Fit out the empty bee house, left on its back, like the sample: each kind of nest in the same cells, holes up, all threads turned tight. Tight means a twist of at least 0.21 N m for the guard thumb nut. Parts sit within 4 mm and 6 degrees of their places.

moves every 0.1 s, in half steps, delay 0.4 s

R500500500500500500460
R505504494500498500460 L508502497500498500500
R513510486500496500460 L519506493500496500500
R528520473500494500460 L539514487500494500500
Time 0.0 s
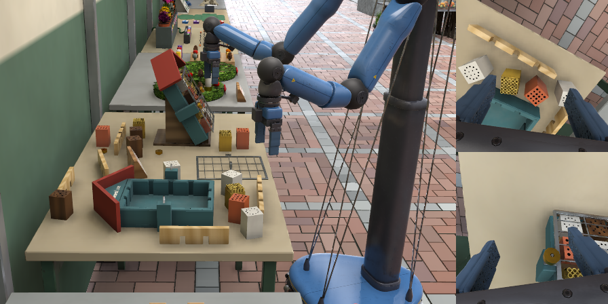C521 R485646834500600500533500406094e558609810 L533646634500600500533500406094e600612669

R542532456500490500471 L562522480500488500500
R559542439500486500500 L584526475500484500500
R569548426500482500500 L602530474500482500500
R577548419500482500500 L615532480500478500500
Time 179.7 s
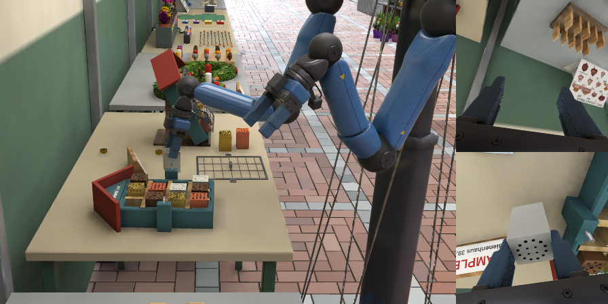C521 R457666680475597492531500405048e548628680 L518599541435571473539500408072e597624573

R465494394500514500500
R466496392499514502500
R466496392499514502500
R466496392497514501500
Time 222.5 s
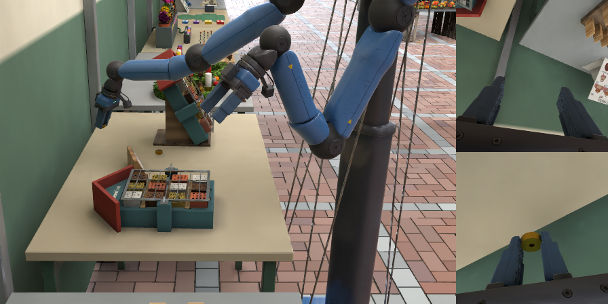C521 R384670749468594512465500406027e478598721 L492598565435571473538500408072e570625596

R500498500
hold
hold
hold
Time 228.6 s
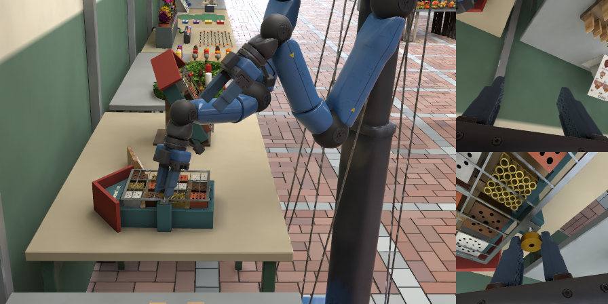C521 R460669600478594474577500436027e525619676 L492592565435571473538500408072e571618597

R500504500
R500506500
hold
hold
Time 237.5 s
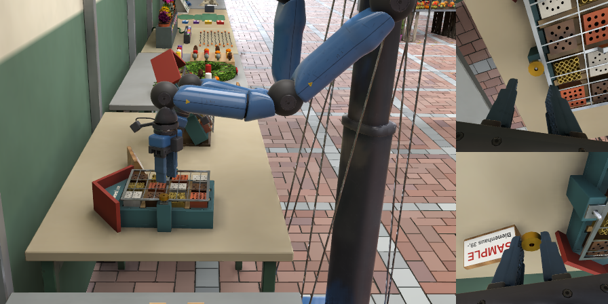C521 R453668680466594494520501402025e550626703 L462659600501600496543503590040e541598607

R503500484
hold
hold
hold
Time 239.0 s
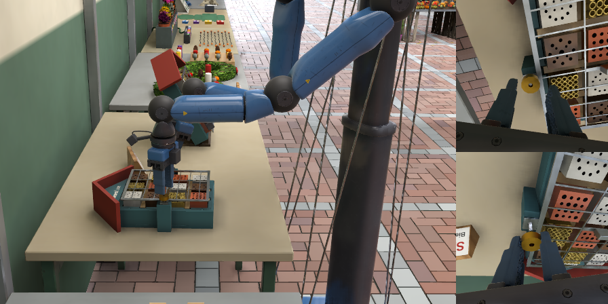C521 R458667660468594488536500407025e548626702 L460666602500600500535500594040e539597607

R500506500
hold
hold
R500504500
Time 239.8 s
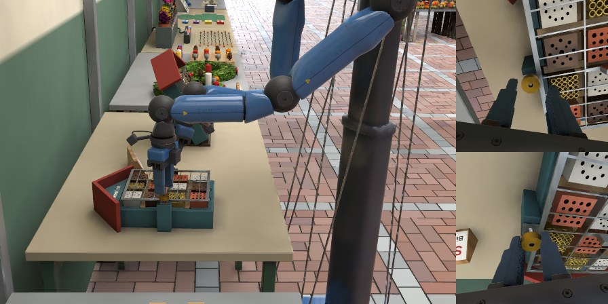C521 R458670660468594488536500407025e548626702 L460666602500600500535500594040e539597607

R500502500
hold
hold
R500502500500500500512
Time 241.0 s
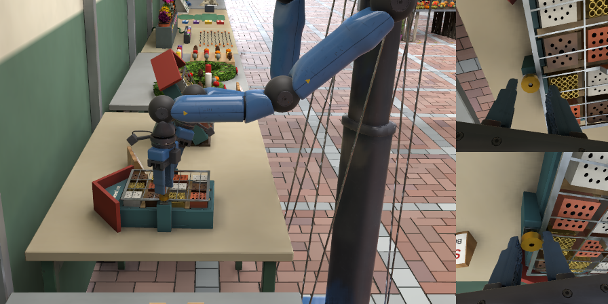C521 R459672660468594488536500407037e548626702 L460666602500600500535500594040e539597607

R503460499504482502500
R501464498506466501500
R501480498510442502500
R501492498514424502500
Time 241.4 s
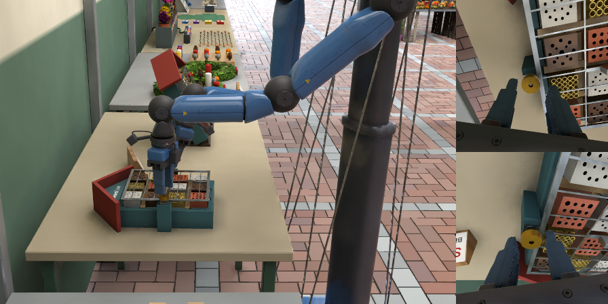C521 R458670660468594488536500407037e548626702 L460666602500600500535500594040e539597607

R502498496516414503500
R501500498516408503500
R503502499516408503500
R503502499516408503500
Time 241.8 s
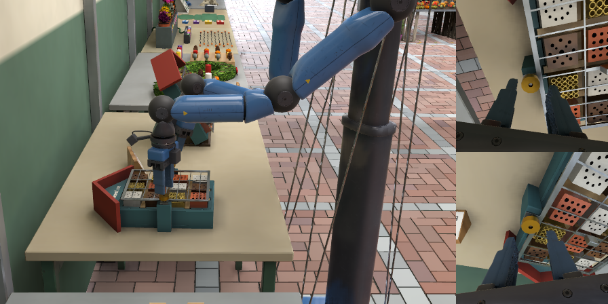C521 R459664660471594484560505420040e547626702 L460666602500600500535500594040e539597607

R503502499516408503500
R502500501516406503500
R504500502518406504500
R501500503518408504500
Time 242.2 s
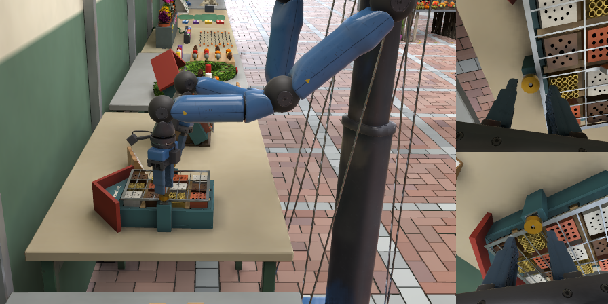C521 R459664659484596479598514486040e541625699 L460666602500600500535500594040e539597607

R501502503516408503500
R501502503516410503500
R501500503516412503500
R501500503514422502500
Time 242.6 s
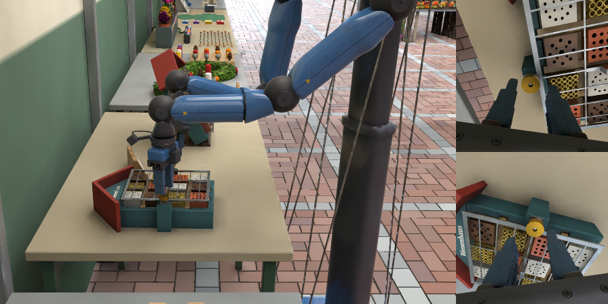C521 R460664659495599485582513556040e534624697 L460666602500600500535500594040e539597607

R499502502510436502500
R499504502506456501500
R499512502504478502500
R499514502502492501500
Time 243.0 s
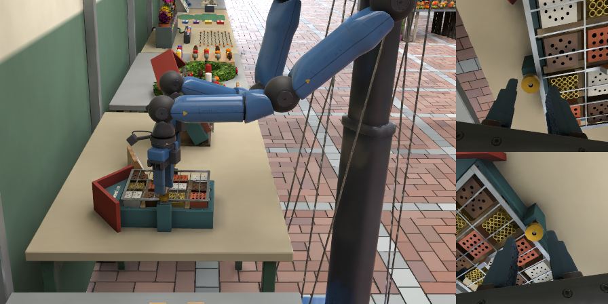C521 R460664660500600494534506594040e531624695 L460666602500600500535500594040e539597607

R502506501
hold
hold
hold
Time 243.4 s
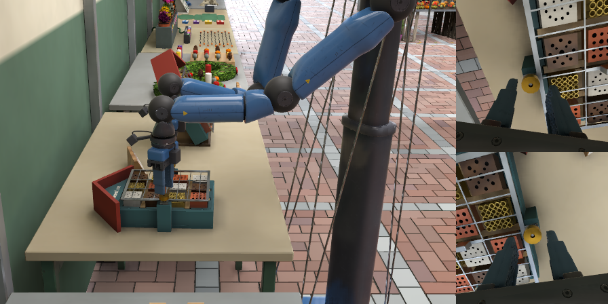C521 R459666660500600500500500600040e530623694 L460666602500600500535500594040e539597607

R500512500500502500496 L501506498500502500496
R500524500 L501514498
R500530500 L501520498
R500528500 L501526498
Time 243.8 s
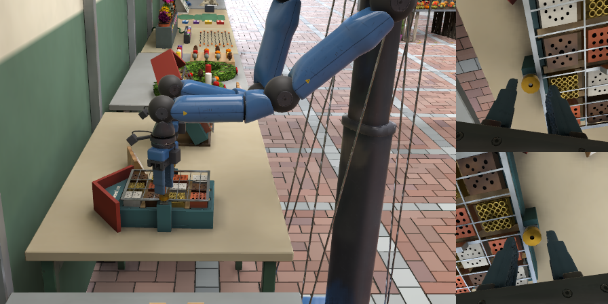C521 R459667660500600500499500600040e530623694 L460666602500600500535500594040e539597607

R502516501 L500524500
R502504501500500500464 L500516500500500500464
R500498500 L500506500
hold
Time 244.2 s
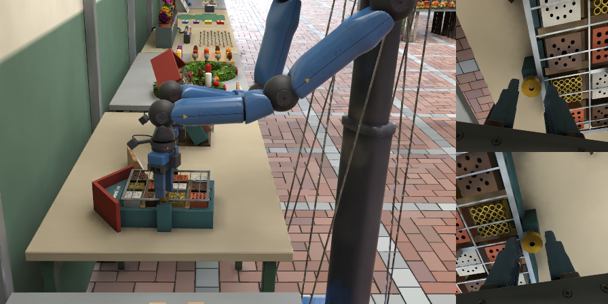C521 R459673660500600500500500600036e531624694 L460671601500600500536500593036e538595606

hold
R500498500500508500500 L502502501500506500500
R500498500500546500500 L500504500500546500500
R500500500500588500500 L500504500500590500500
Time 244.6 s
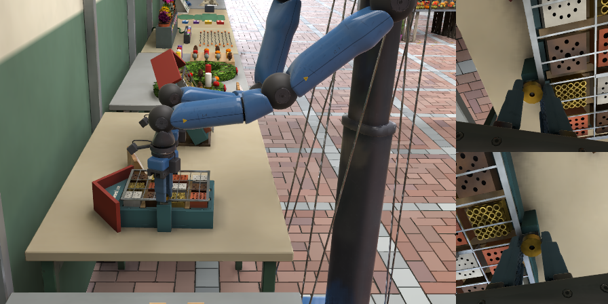C521 R460673660500600500500500600027e531624694 L460673601500600500536500593025e537594606

R500500500500606500500 L502504501500608500500
R500500500500610500500 L502504501500610500500
R500500500500610500500 L502504501500610500500
R500500500500610500500 L502504501500612500500
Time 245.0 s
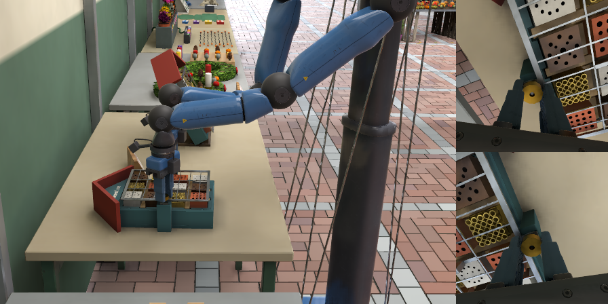C521 R460673660500600500525500597027e531624694 L460673601500600500558500582025e537594606

R500500500500610500500 L502504501500612500500
R500500500500610500500 L502504501501612498500
R500500500500610500500 L502504501501612498500
R500500500500610500500 L502504501502610501500
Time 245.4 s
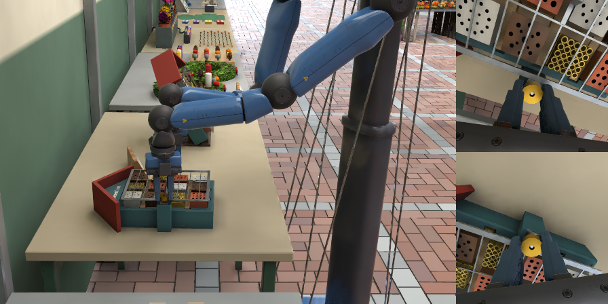C521 R459673660500600500593500536027e531624694 L460673601500600500600500501025e537594606

R502500501500610500500 L502504501500612500500
R502500501500610500500 L502504501501612498500
R502500501500610500500 L502504501501612498500
R502500501500610500500 L503504499500612500500
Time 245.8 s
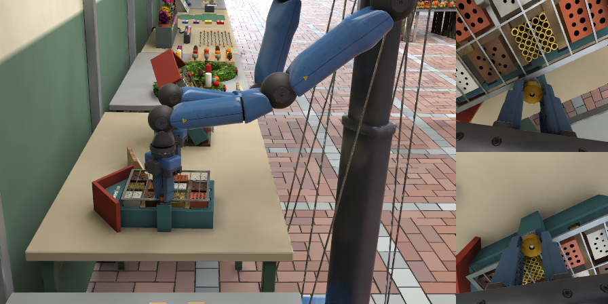C521 R459674660500600500593500464027e531624694 L460673601500600500574500433025e537594606

R502500501500610500500 L503504499500612500500
R502500501500610500500 L503504499500610500500
R502500501500610500500 L503504499500610500500
R502500501500610500500 L503504499500612500500
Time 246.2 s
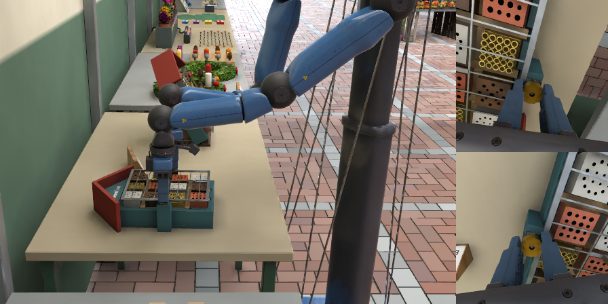C521 R459674660500600500534500406027e531624694 L460673601500600500498500400025e537594606

R502500501500612500500 L503504499500612500500
R503500499500610500500 L503504499500612500500
R501500498500610500500 L503504499500612500500
R501500498500610500500 L503504499501610498500
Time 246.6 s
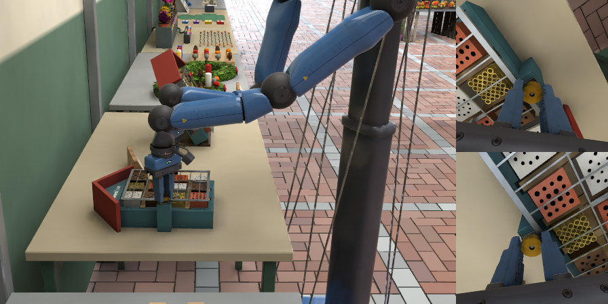C521 R459674661500600500443500418027e531624694 L460673601500600500418500443025e537594606

R501500498500610500500 L503504499501612498500
R501500498500610500500 L503504499500612500500
R501500498500610500500 L501504498500610500500
R500500500500602500500 L501504498501604498500
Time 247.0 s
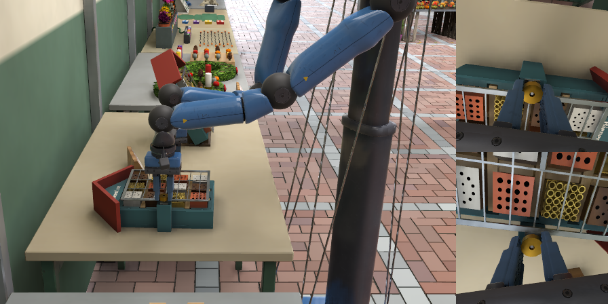C521 R459674661500600500401500488027e531624694 L460673601500600500403500524025e537594606

R500500500500562500500 L501504498500564500500
R500500500500522500500 L501504498500522500500
hold
hold
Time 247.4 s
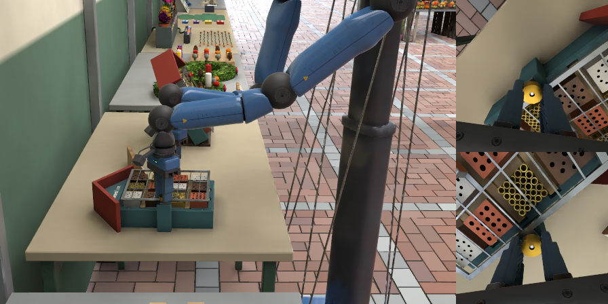C521 R459674661500600500418500558027e531624694 L460673601500600500444500583025e537594606

R500500500500500500510 L501504498500500500510
R501500498500500500507 L501504498500500500509
hold
hold
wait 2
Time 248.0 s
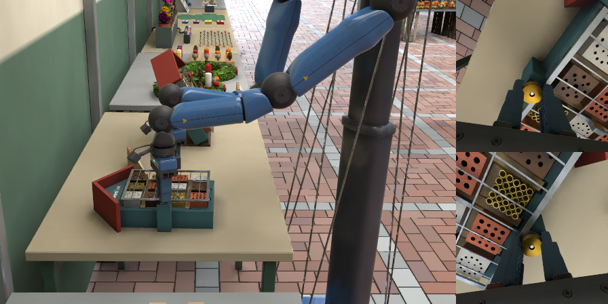C521 R460674661500600500431500572027e531624694 L460673601500600500461500592025e537594606

R499498502500492500500 L501498503500494500500
R499498502500456500500 L501498503500454500500
R500500500500418500500 L500500500500412500500
R500500500500402500500 L500500500500394500500
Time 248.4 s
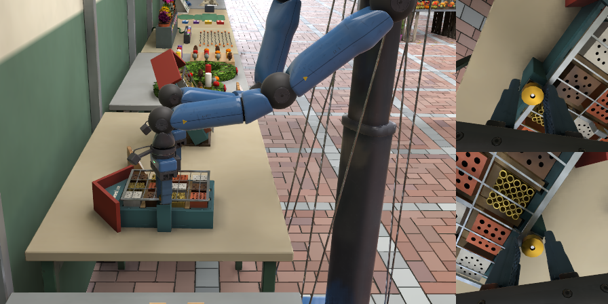C521 R460674660500600500431500572034e531624694 L460674601500600500461500592034e537594606

R500500500500398500500 L500500500500390500500
R500500500500398500500 L500500500500390500500
R502500501500398500500 L502498501500390500500
R502498501500398500500 L502498501500390500500
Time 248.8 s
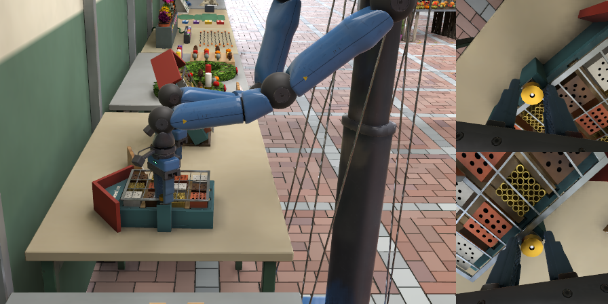C521 R459674660500600500411500545034e531624694 L460674601500600500432500573034e537594606

R500498500500400500500 L502500501498392499500
R500500500500400500500 L500500500498390499500
R500500500500398500500 L500498500500390500500
R500500500500398500500 L500498500500392500500
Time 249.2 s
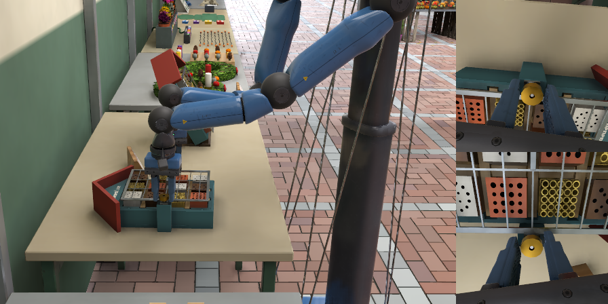C521 R459674661500600500408500460034e532624694 L460673601500600500401500486034e538595606

R500498500500398500500 L501500498500390500500
R502498501500398500500 L500500500500390500500
R500500500500398500500 L502500501500390500500
R500500500500398500500 L500498500500392500500
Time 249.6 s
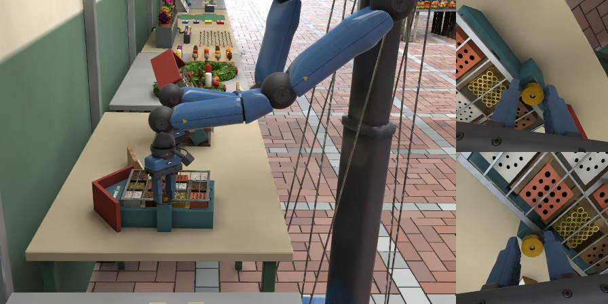C521 R459674661500600500464500407034e532624694 L460673601500600500444500417034e537594606

R500498500500400500500 L500498500500392500500
R500500500502400501500 L500498500500390500500
R501500498502398501500 L502500501500390500500
R503498499500398500500 L500500500500390500500
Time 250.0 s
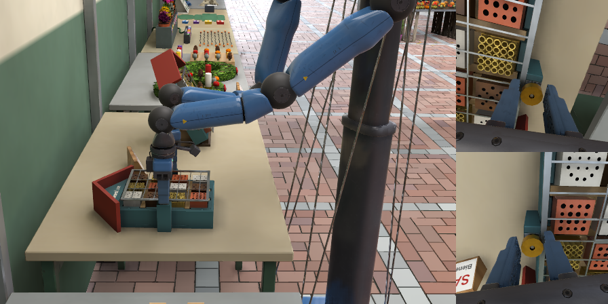C521 R459674661500600500540500409034e531624695 L460673601500600500526500403034e537594606

R500498500500398500500 L500500500500390500500
R500500500500398500500 L500498500500390500500
R500500500500398500500 L502498501500390500500
R500500500500398500500 L500500500500392500500
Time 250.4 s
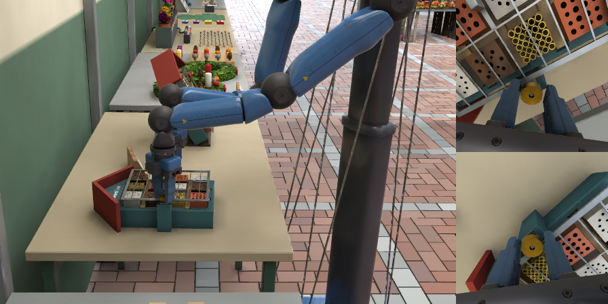C521 R459674660500600500593500463034e531624694 L460673601500600500589500455034e537594606

R500500500500398500500 L500500500500392500500
R502498501500400500500 L500498500498390499500
R502498501500406500466 L502500501498398499466
R500500500500442500500 L500498500500438500500
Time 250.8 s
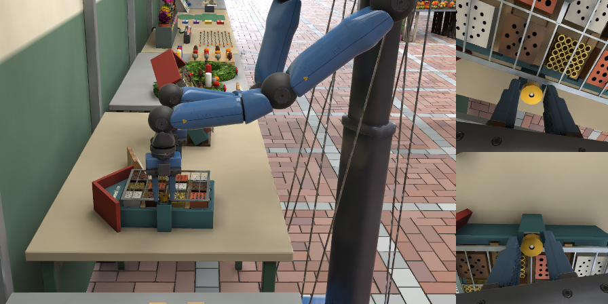C521 R459674660500600500592500540034e531624694 L460673601500600500593500537034e537594606

R500500500500480500500 L500500500500478500500
L500500500
hold
hold
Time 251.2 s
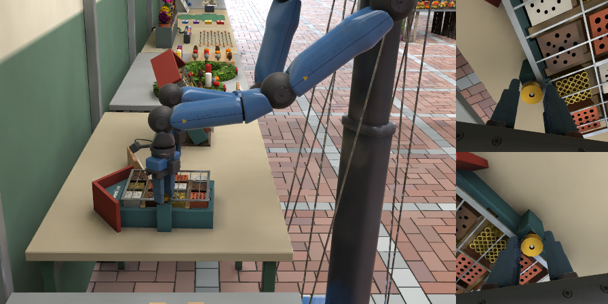C521 R460673660500600500547500588034e531624694 L460673601500600500546500589034e537594606

R500500500499508502500 L500498500500508500500
R500500500500544500500 L500498500500548500500
R500500500500582500500 L500498500502590501500
R500500500500598500500 L502498501502606501500
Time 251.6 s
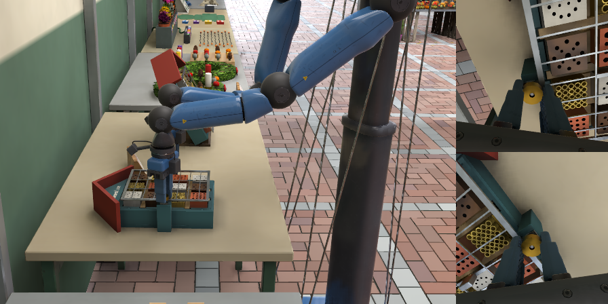C521 R459674660500600500539500592025e531624694 L460673601500600500537500593025e537594606

R500500500500602500500 L502498501500608500500
R500500500500602500500 L502498501500610500500
R500500500500602500500 L502498501502610501500
R500500500500602500500 L502498501500610500500
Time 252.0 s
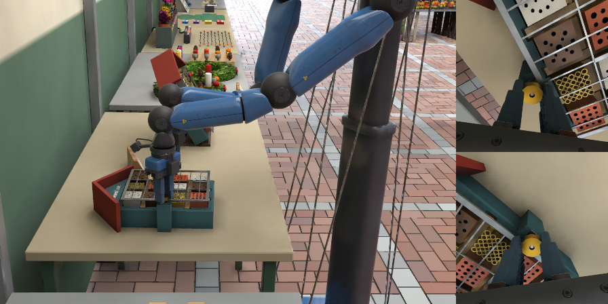C521 R459674660500600500567500574025e531624694 L460673601500600500568500574025e537594606

R500500500500602500500 L502498501500610500500
R500500500500602500500 L502498501501610498500
R500500500500602500500 L502498501501610498500
R500500500500602500500 L502498501500610500500
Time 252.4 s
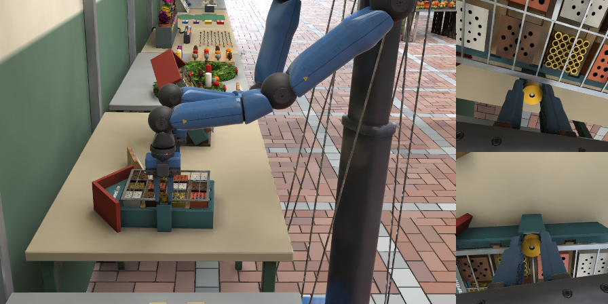C521 R459674660500600500600500495025e531624694 L460673601500600500599500488025e537594606

R502500501500602500500 L502498501500610500500
R502500501500602500500 L502498501501610498500
R502500501500602500500 L502498501501610498500
R502500501500602500500 L503498499500608500500
